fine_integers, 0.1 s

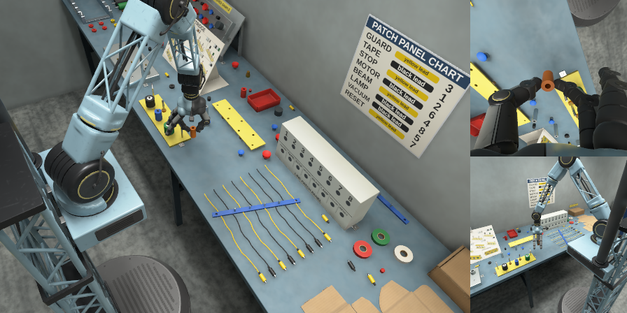R 544 247 154, 0 1 -100, -83 55 0, 20, tips 0 -24 175, 30 101 174, 0 19 178, -30 103 173. Base. Camera 20 -698 1228, 41 51 -76, 82 -57 6
54448,24681,15419,-14826,27636,47,1960,0,-2415,17531,3034,10069,17409,0,1875,17770,-3034,10296,17293,0,0,0

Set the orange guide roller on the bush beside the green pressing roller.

54490,30443,17783,-16376,26751,35,512,0,-1584,17267,3034,9867,17504,0,508,17247,-3034,10017,17421,0,0,-3
